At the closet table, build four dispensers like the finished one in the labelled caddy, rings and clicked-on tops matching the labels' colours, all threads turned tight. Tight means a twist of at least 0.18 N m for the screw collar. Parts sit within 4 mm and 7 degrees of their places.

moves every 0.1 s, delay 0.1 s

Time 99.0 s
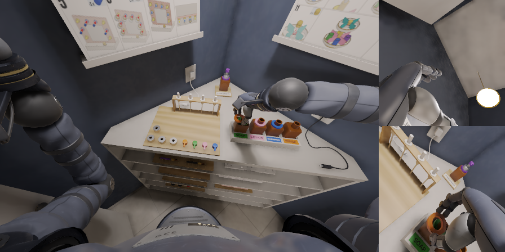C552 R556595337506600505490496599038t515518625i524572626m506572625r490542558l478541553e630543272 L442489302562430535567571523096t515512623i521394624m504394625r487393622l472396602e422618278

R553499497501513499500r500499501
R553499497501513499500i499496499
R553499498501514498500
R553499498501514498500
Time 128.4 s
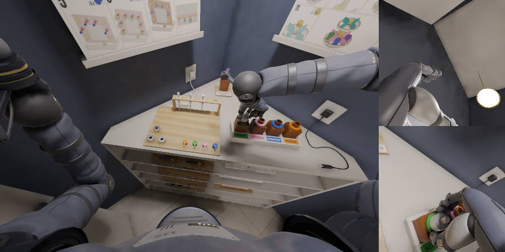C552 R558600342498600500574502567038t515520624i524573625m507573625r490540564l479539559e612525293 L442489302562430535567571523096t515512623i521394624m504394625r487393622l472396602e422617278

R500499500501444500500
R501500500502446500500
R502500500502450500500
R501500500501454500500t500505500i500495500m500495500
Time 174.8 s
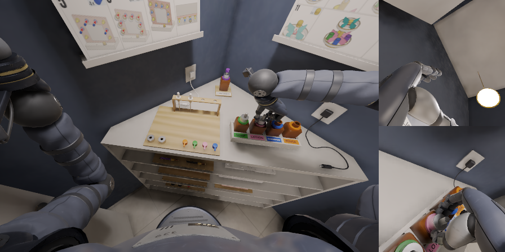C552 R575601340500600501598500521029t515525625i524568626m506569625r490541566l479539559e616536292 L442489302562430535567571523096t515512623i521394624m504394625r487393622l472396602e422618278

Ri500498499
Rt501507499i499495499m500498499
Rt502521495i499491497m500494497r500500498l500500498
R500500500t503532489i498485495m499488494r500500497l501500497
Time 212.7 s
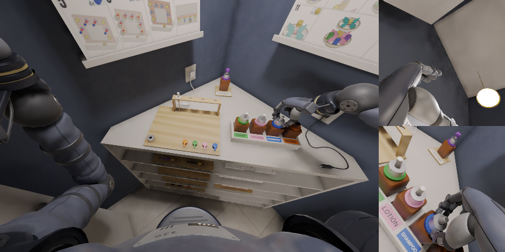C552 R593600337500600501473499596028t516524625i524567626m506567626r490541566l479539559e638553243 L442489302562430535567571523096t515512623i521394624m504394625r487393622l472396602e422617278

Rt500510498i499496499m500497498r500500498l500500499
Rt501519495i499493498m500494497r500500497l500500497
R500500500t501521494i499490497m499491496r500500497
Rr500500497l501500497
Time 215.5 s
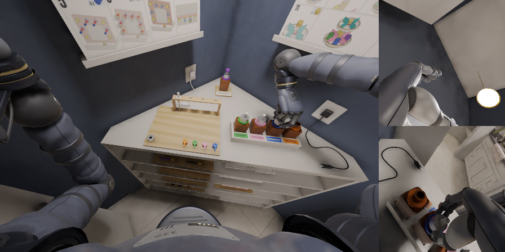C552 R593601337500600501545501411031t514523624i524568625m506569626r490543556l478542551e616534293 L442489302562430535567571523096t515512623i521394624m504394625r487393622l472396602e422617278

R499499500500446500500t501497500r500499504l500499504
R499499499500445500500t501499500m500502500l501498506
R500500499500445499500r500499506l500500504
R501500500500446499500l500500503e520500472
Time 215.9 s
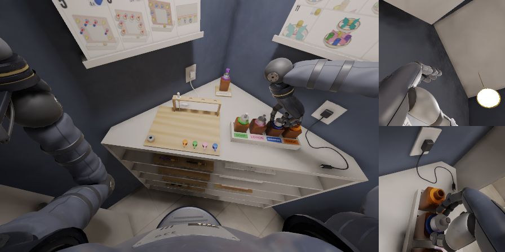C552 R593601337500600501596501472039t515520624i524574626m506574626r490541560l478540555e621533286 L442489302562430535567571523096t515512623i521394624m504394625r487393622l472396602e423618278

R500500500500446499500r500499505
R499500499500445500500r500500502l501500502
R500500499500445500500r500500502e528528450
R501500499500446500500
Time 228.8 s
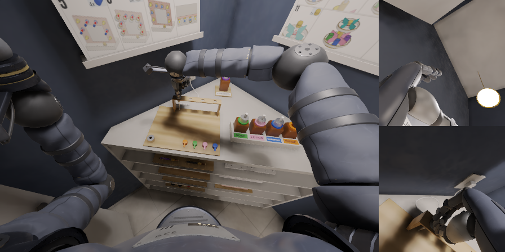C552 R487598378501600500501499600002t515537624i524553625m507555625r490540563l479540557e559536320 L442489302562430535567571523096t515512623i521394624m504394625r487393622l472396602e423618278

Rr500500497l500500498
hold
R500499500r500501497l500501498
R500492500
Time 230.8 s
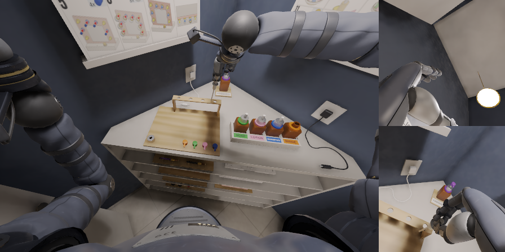C552 R531568360495599510526492596001t516538624i524553625m506555625r490543556l478542551e604521298 L442489302562430535567571523096t515512623i521394624m504394625r487393622l472396602e423618278

R551495483497508499500t501510497e533503470
R551495484497508499500e531504469
R551494484498509499500
R551494483498509499500
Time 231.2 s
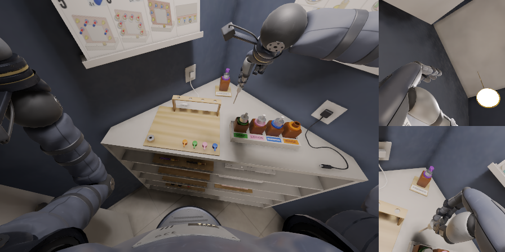C552 R553566353497600507538495592001t515538624i524553625m506555625r490543556l478542551e618524285 L442489302562430535567571523096t515512623i521394624m504394625r487393622l472396602e423618278

R552495483498509499500
R552495483498509499500
R551495484498509499500
R551496484498509499500
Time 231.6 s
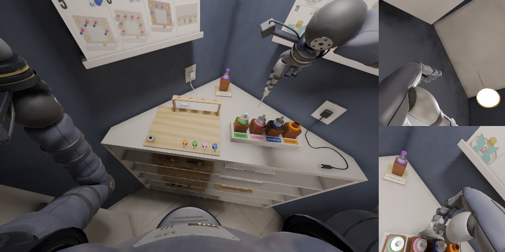C552 R576564345498600505550497587001t515538624i524553625m506555625r490543556l478542551e629531271 L442489302562430535567571523096t515512623i521394624m504394625r487393622l472396602e423618278

R551498483498509499500
R549502484498508499500
R546505485498508499500
R540510487498507499500
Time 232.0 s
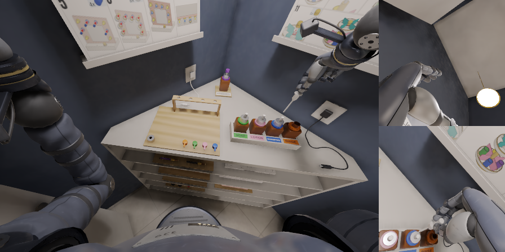C552 R597564338499600502560499580001t515538624i524553625m506555625r490543556l478542551e635540258 L442489302562430535567571523096t515512623i521394624m504394625r487393622l472396602e423618278

R532514489498505499500
R521517493499504499500
R510516497
R503510499
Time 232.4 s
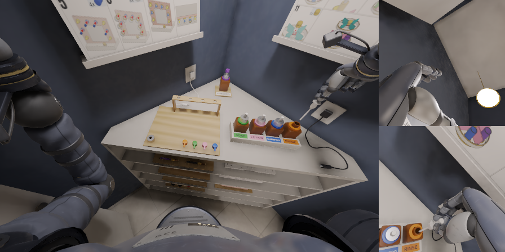C552 R609570334500600500566500575001t515538624i524553625m506555625r490543556l478542551e637546251 L442489302562430535567571523096t515512623i521394624m504394625r487393622l472396602e422618278

hold
hold
hold
R500500500
hold
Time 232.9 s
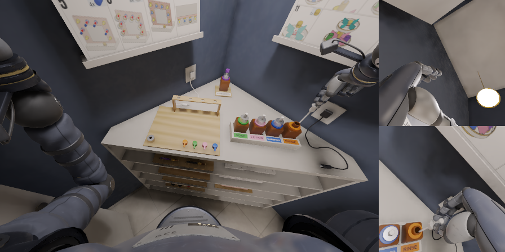C552 R610571334500600500566500575001t515538624i524553625m506555625r490543556l478542551e637546251 L442489302562430535567571523096t515512623i521394624m504394625r487393622l472396602e423618278

R500502500502500500500
R499504500504500500500
R499509500504500500500
R500513500
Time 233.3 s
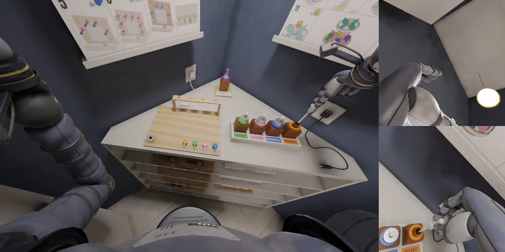C552 R609574334501600504566496575001t515538624i524553625m506555625r490543556l478542551e637548249 L442489302562430535567571523096t515512623i521394624m504394625r487393622l472396602e423618278

R500517500
R500521500
R500522500
R500522499
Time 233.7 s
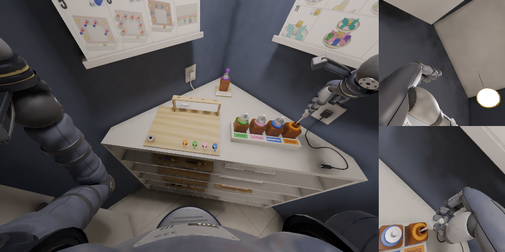C552 R610582334501600505566496575001t515538624i524553625m506555625r490543556l478542551e638550247 L442489302562430535567571523096t515512623i521394624m504394625r487393622l472396602e423618278

R500520500
R500519500
R500519500
R500518500
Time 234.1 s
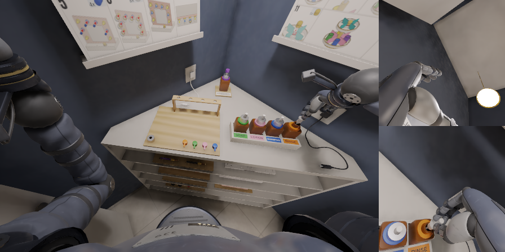C552 R610590334501600505566496575001t515538624i524553625m506555625r490543556l478542551e638551246 L442489302562430535567571523096t515512623i521394624m504394625r487393622l472396602e423618278

R500516499t500511496
R500513499
R500508500
Rt500509497i498495498m500496498
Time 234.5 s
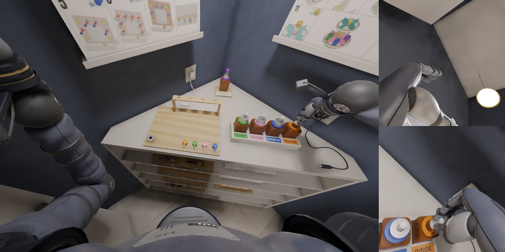C552 R610596334501600505566496575001t515538624i524553625m506555625r490543556l478542551e638552245 L442489302562430535567571523096t515512623i521394624m504394625r487393622l472396602e423618278

R499500500t500507498
hold
Ri499495499
Ri499496499m500497499
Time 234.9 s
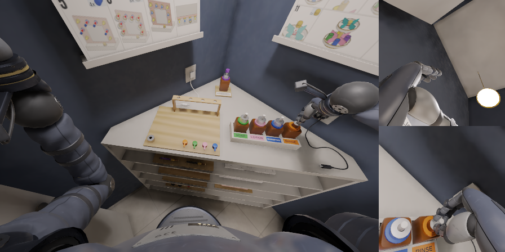C552 R609596334501600505566496575002t515537624i523553626m506555625r490543556l478542551e638551245 L442489302562430535567571523096t515512623i521394624m504394625r487393622l472396602e423618278

Rt500504499i500498499m500498499
R500501500t500501500i500500499m500499500
Rt500499500i500502500m500501500
Rt500497500i500503500m500503500
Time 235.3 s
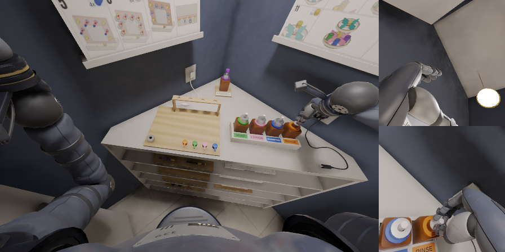C552 R610596334501600505566496575004t515536624i524554625m506555625r490543556l478542551e638551245 L442489302562430535567571523096t515512623i521394624m504394625r487393622l472396602e423618278

Rt500496500i500504500m500504500
Rt500492500i500510500m500509500r500499502l500499501
Rt500494500r500500504l500500503
Rr500499504l501498505
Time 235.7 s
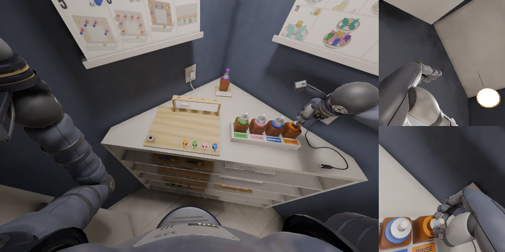C552 R610596334501600505566496575019t515529624i524564626m506564625r490542558l478541552e638551245 L442489302562430535567571523096t515512623i521394624m504394625r487393622l472396602e423618278

Rl500499503
R500495500r500497504l501498503
R500488500r500498504l501499503
R496478500
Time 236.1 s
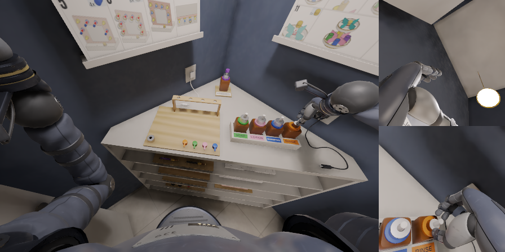C552 R609594334500600505566496575022t515528624i524566626m506565625r490540563l479539557e638551245 L442489302562430535567571523096t515512623i521394624m504394625r487393622l472396602e423618278

R490467500500499500500r500500502l500500502
R478467500500496500500r500500502
R462476499500494500500l500500501
R451488499499493500500t500492500i500508500m500508500
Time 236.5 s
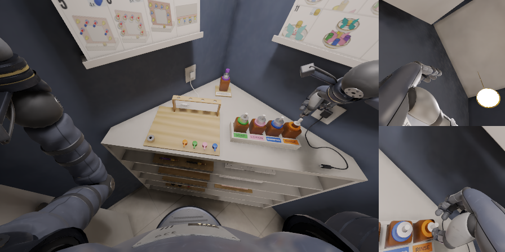C552 R600582334500600505562496578022t515528624i524566626m506565625r490540566l478539559e637548251 L442489302562430535567571523096t515512623i521394624m504394625r487393622l472396602e423618278

R446497499499492500500t500489500i500511500m500511500
R445503499499491500500e489480535
R446507498499491500500e486481537
R447509498500492500500e482483540
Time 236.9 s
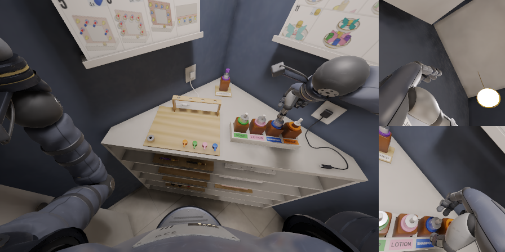C552 R577582334500600504552497585043t514518624i524576626m506576625r490540566l479539559e632540266 L442489302562430535567571523096t515512623i521394624m504394625r487393622l472396602e423618278

R446511498500492500500
R446512499499491500500
R447513499499491501500
R447514499499492501500
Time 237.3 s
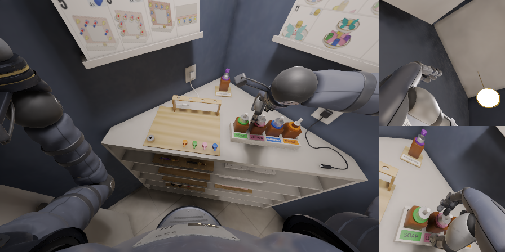C552 R554588333500600503541497591044t514517624i524577626m506576625r490540566l479539559e622535285 L442489302562430535567571523096t515512623i521394624m504394625r487393622l472396602e423618278

R447514498500492500500e461492543
R447513498500492500500e458493540
R447513498499492500500e456497537
R447513499499492500500e454501534
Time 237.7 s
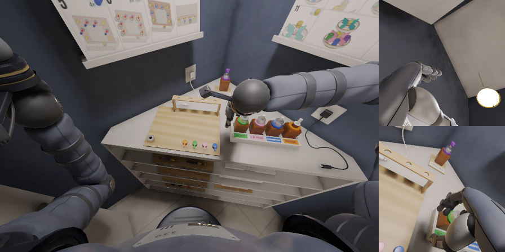C552 R531594332500600502530498595044t514517624i524577626m506576625r490540566l479539559e603532303 L442489302562430535567571523096t515512623i521394624m504394625r487393622l472396602e423618278

R448514499500492500500e453503530
R448514498500492501500e453503525
R447513498500492501500e452506522
R447513498500491500500
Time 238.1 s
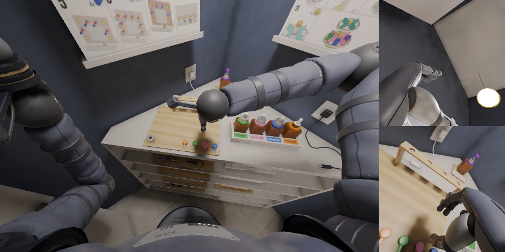C552 R509600332500600502519498598044t514517624i524577626m506576625r490540566l479539559e582534315 L442489302562430535567571523096t515512623i521394624m504394625r487393622l472396602e423618278

R447513498499491500500
R447514499499492500500
R448513499500492501500
R448514498500492501500
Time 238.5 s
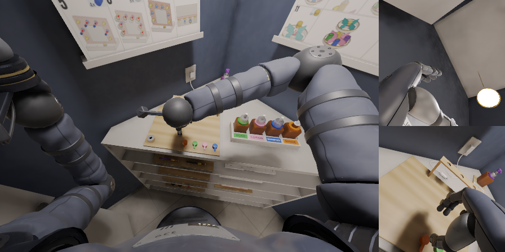C552 R486606331500600501506499600044t514517624i524577626m506576625r490540566l479539559e562538320 L442489302562430535567571523096t515512623i521394624m504394625r487393622l472396602e423618278

R448513498500492500500
R448514499500492500500
R451514499500492500500e461528498
R461514499500493501500e473539498 Le500500501
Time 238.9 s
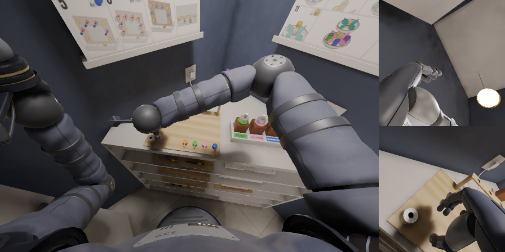C552 R464611331501600500494500600044t514517624i524577626m506576625r490540566l479539559e543545320 L442489302562430535567571523096t515512623i521394624m504394625r487393622l472396602e423618278

R475513499500496501500e483536497
R488510500e492523498 Le500500500
R496505500e497510499
hold
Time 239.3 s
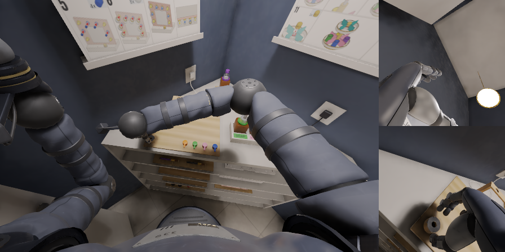C552 R456616330500600500491500600044t514517624i524577626m506576625r490540566l479539559e537556319 L442489302562430535567571523096t515512623i521394624m504394625r487393622l472396602e423618278

hold
hold
R501506500t500506500i500494500m500495500e503508500
R501512500e501515499
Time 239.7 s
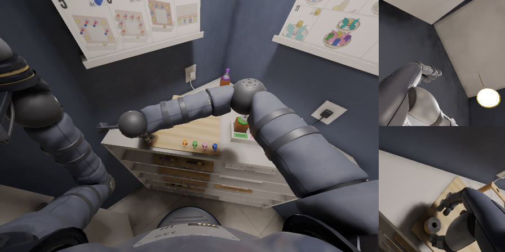C552 R456616331500600500491500600041t515519624i524575626m506575625r490540566l479539559e538557319 L442489302562430535567571523096t515512623i521394624m504394625r487393622l472396602e423618278

R501514500t500506500i500494500m500495500e503516499
R500513500t500504500i500494500m500495500e501516498
R500508500t500504500i500494500m500495500
R500503499500499500500t500504500i500494500m500495500
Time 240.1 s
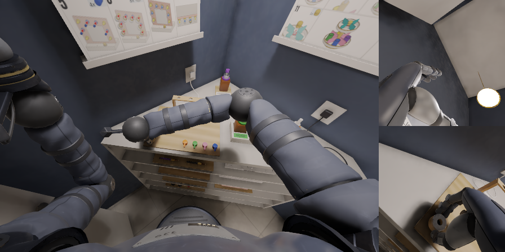C552 R456622331500600500491500600028t515524625i524567626m506568625r490540566l479539559e538563318 L442490302562430535567571523096t515512623i521394624m504394625r487393622l472396602e423618278

Rt501500500i500498500m500499500
Rt501507499i499496499m500498499r500500499l500500499
Rt502515497i499493498m500495498r500500497l501500498
Rt502519495i498491497m500493497l501501497
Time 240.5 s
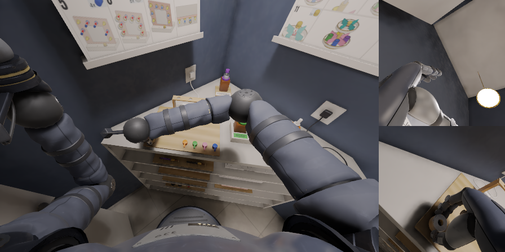C552 R456622330500600500490500599026t515525625i524566626m506567625r490540565l479539558e539563319 L442490302562430535567571523096t515512623i521394624m504394625r487393622l472396602e423618278

Rr500500497
Rt502519495i498489497m500491497r500500497l501500497
Rr500500497l500500498
Rr500500497l500500498
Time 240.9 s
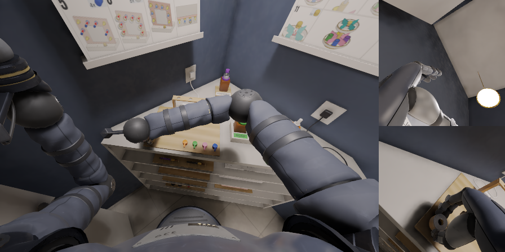C552 R456622330500600500490500599025t515526625i524566626m506567625r490540561l479539555e539563319 L442490302562430535567571523096t515512623i521394624m504394625r487393622l472396602e423618278

R500499500t501518495i499489497r500501497l500500498
R501491500e501503500
R503481500r500501498l500501498
R512469500
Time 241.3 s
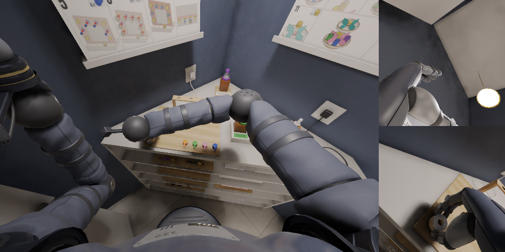C552 R457618330500600500490500599025t514526624i525566626m507567625r490541558l479540553e540563319 L442489302562430535567571523096t515512623i521394624m504394625r487393622l472396602e423618278

R524460501501500500500
R536461501501500499500t502518495r499501499l500501499
R545467501e541484504
R551475501500500499500e548490501
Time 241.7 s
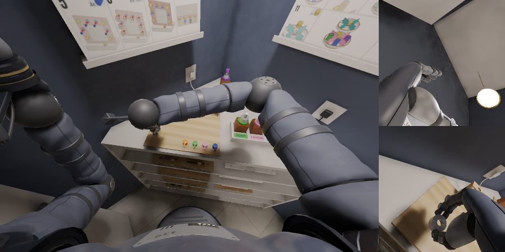C552 R471602331500600501490499599025t514526624i525565626m507566625r490542557l478541551e553554321 L442489302562430535567571523096t515512623i521394624m504394625r487393622l472396602e423618278

R554480502501500499500t503519495r500501499 Le500500500
R555484501
R555488501501500499500
R556489502
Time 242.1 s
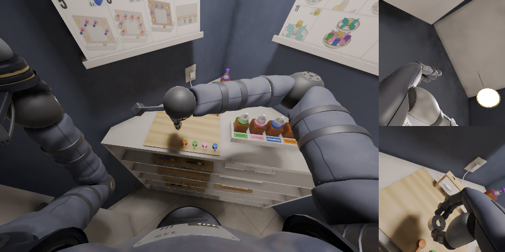C552 R494595331501600503490497599025t515526625i525565626m507566625r490542556l478541551e576551319 L442489302562430535567571523096t515512623i521394624m504394625r487393622l472396602e423618278

R556491502500500498500
R556493501500500498500
R556495501501500499500
R557495501501499499500
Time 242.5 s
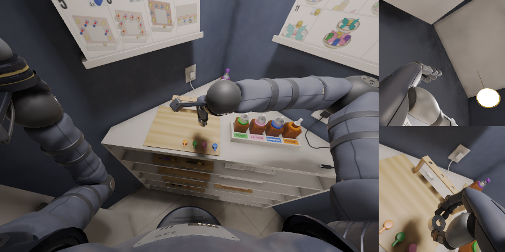C552 R518592332503600504490496599025t515526625i525565626m507566625r490542556l478541551e601549307 L442489302562430535567571523096t515512623i521394624m504394625r487393622l472396602e423618278

R557496501
R557496501501500499500e549504451
R557497502
R557497502501500498500
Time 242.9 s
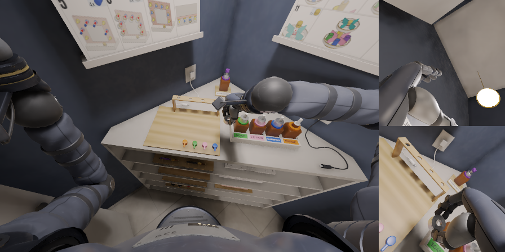C552 R543590333504600505489495599025t515526625i525565626m507566625r490542556l478541551e623550286 L442489302562430535567571523096t515512623i521394624m504394625r487393622l472396602e423618278

R557497502
R556497501501500499500
R556496501
R557496501501500499500
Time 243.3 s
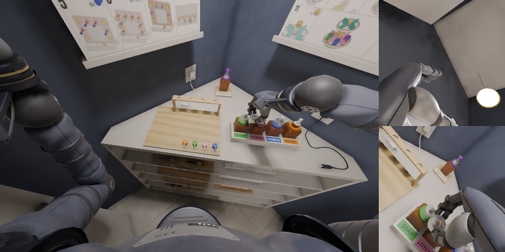C552 R567589333505600507489494599025t515526625i525565626m507566625r490542556l478541551e635550261 L442489302562430535567571523096t515512623i521394624m504394625r487393622l472396602e423618278

R557497501501500499500
R557497502501500499500
R556496502501500499500
R555498502501500499500
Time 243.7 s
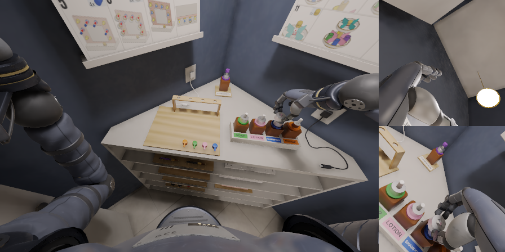C552 R592587334506599508488493599025t515526625i525565626m507566625r490542556l478541551e638550240 L442489302562430535567571523096t515512623i521394624m504394625r487393622l472396602e423618278

R551500501501500499500
R538503501501500499500e500501481
R524505500e500503491
R511504501
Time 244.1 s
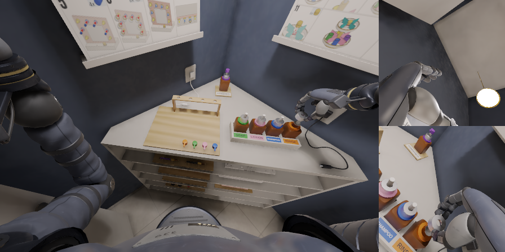C552 R609588334507599509488492599025t515526625i525565626m507566625r490542556l478541551e637550232 L442489302562430535567571523096t515512623i521394624m504394625r487393622l472396602e422618278

hold
hold
hold
hold
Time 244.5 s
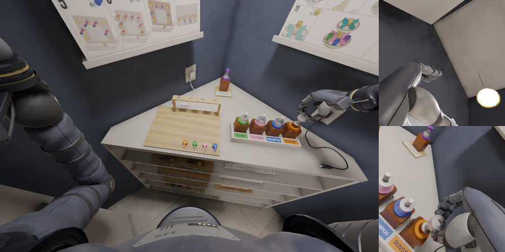C552 R610589334507599509488492599025t515526625i525565626m507566625r490542556l478541551e638550231 L442489302562430535567571523096t515512623i521394624m504394625r487393622l472396602e423618278

hold
R498502498
R498505497
R499507497
R500508499
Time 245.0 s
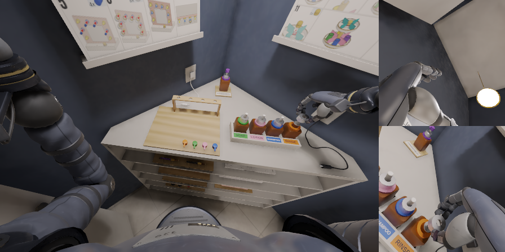C552 R609591334508599509488492599025t515526625i525565626m507566625r490542556l478541551e638550230 L442489302562430535567571523096t515512623i521394624m504394625r487393622l472396602e423618278

R500507501
R501504502
R501502502
R501502501
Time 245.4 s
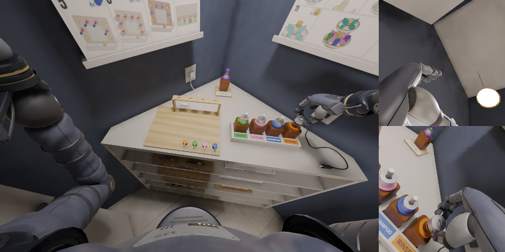C552 R609593334507599509488492599025t515526625i525565626m507566625r490542556l478541551e638550231 L442489302562430535567571523096t515512623i521394624m504394625r487393622l472396602e423618278

R500504499
R498505497
R498506497
R498507498
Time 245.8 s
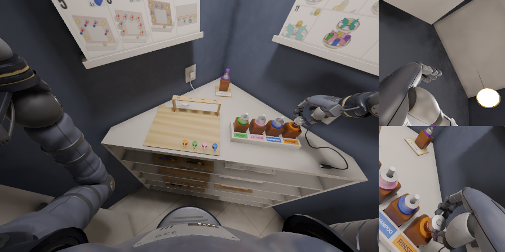C552 R609594334508599510488491599025t515526625i525565626m507566625r490542556l478541551e638550230 L442489302562430535567571523096t515512623i521394624m504394625r487393622l472396602e423618278

R500506500
R501503501
R501502501
R501502502500500501500
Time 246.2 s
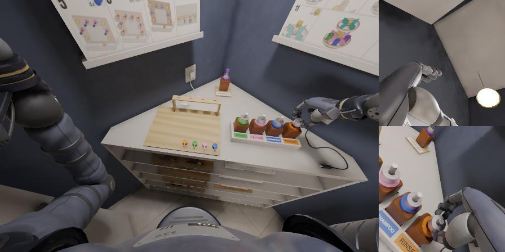C552 R609596334507599509488492599024t515526625i525565626m507566625r490542556l478541551e637549230 L442489302562430535567571523096t515512623i521394624m504394625r487393622l472396602e423618278

R501502502499500502500
R501503501497500503500
R501503501494499505500i498489497m499493498r500501500
R501503501493499506500
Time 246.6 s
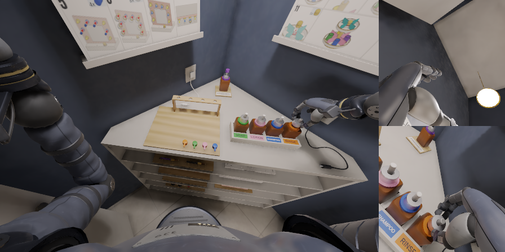C552 R609597334503600505488496599024t515526625i525565626m506566625r490543556l478541551e638550232 L442489302562430535567571523096t515512623i521394624m504394625r487393622l472396602e423618278

R500503501495500504500
hold
hold
R500501500499517500500t504520494i498488496m500491497
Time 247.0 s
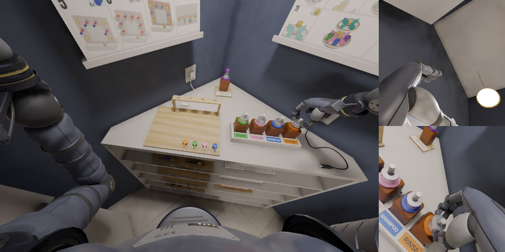C552 R609598334499600500488500599024t515526624i524565626m506566625r490543556l478541551e638550234 L442489302562430535567571523096t515512623i521394624m504394625r487393622l472396602e423618278

R500501500499534500500t504521493
R499501501500543500500t504522493
R499501501500549499500i497487496
R500501501500554499500
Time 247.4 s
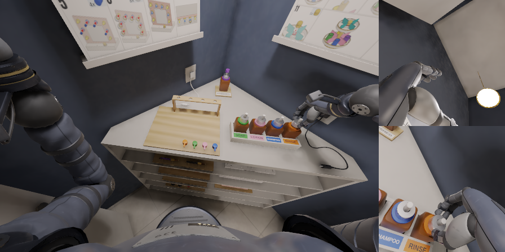C552 R610598335499600500545501589024t515527624i524566626m506566625r490543556l478541551e638550241 L442489302562430535567571523096t515512623i521394624m504394625r487393622l472396602e423618278

R500501501500556500500
R500501500499557500500
R500501500499557500500e487503557
R499501500499553499500e485498551
